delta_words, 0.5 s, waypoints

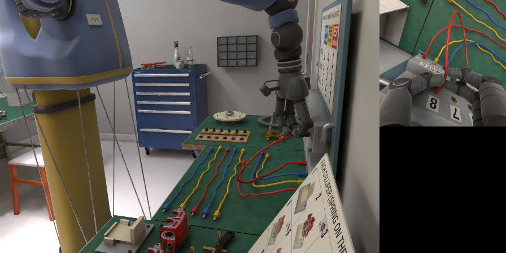R 275 281 801, 13 99 -3, -16 5 99, 0, tips 0 -8 156, 15 17 160, -15 13 161. Base. Camera 499, -1 29 96, 100 5 0

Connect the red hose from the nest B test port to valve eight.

R right 9 near 2 tipaway 0 open 23t500481505i500509500m500511499 B500500500
